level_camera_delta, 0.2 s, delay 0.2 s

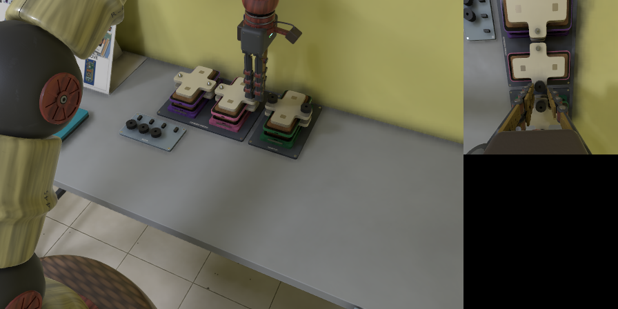R 49 653 828, 0 100 0, 43 0 90, 31. Base. Camera 744, -2 73 68, 100 2 0

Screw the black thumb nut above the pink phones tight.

R486502507500500500500 B500500500
